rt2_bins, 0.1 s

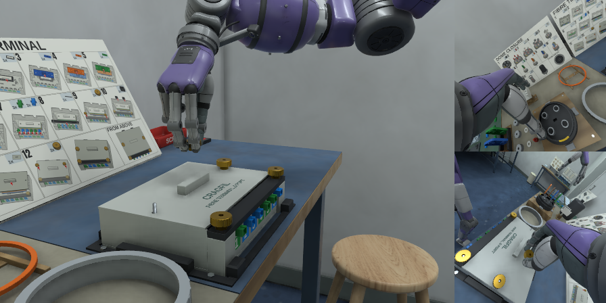R 443 -95 114, 0 0 -100, -10 99 0, 15, tips 15 31 125, 24 60 126, 7 62 126, -10 43 56. L 412 353 255, 0 0 -100, -100 0 0, 96, tips 15 12 123, 21 -106 124, 4 -106 125, -13 -107 122. Base. Camera 156 400 245, 41 -88 -25, -91 -42 -1

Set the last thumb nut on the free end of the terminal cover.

0 126 139 130 128 127 142 254 128 128 128 128 128 128 128 128 128 128 128 128 128 128 128 128 128 128 0 128 128 128 128 128 128 128 128 128 128 128 128 128 128 128
